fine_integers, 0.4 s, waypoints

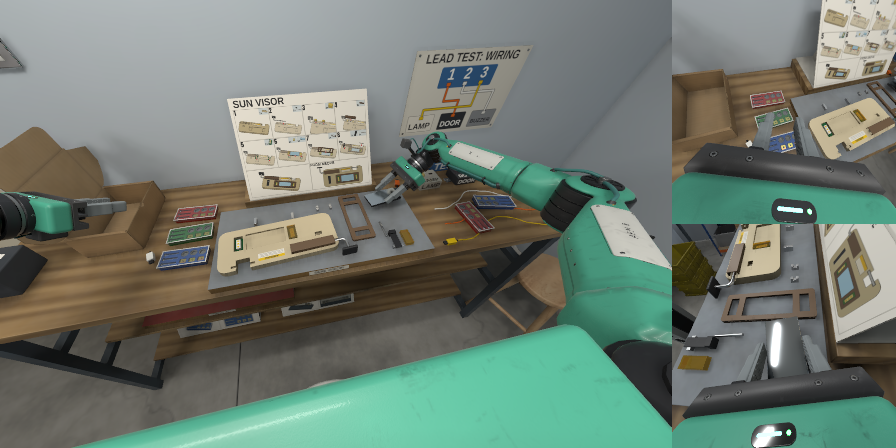R 668 -290 64, -14 76 -63, 98 18 0, 54. L 558 364 240, 73 -34 -59, -42 -91 -1, 30. Base. Head -12 48. Camera 132 -16 560, 65 -14 -74, -20 -98 0
66829,-28983,6443,-15185,-18124,-7168,5381,55774,36395,23984,25804,-5838,13151,2994,0,0,0,-2052,8361

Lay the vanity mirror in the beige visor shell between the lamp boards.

63111,-13233,7800,-15547,-17864,-7361,4413,55767,36419,23980,25798,-5832,13152,2993,0,0,-3,-2052,8361
